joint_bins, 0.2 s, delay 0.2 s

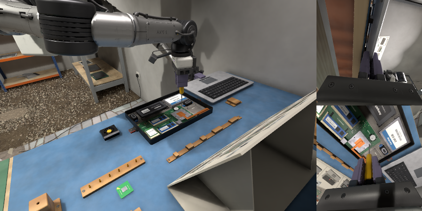R joints 86 25 -98 86 88 -80 -141, 574 -102 137, 0 0 -100, -37 93 0, 16. L joints 53 42 -94 68 -121 -37 100, 639 231 12, 75 -66 0, 0 0 100, 5. Torso joints 302. Base. Camera 659 -672 406, -26 80 -54, 96 26 -7

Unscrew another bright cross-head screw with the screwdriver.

128 128 128 129 127 128 210 0 128 128 128 127 128 128 128 0 129 128 128 128
